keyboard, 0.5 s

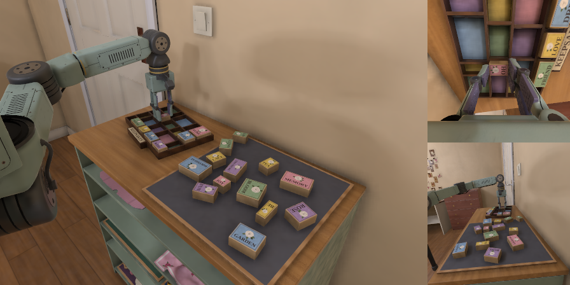R -180 446 906, 0 100 0, -83 0 -56, 37. Base. Camera 494, 0 53 84, 100 0 0

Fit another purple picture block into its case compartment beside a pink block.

> f4 z15
